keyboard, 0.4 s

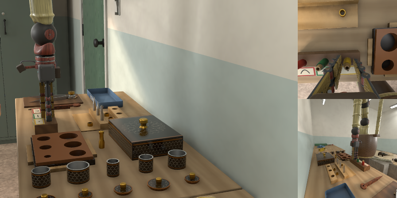R -347 383 1289, 0 100 1, 33 1 -94, 35. Camera 449, 0 25 97, 100 -1 0

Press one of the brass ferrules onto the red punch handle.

> d13 r43 w13 x1
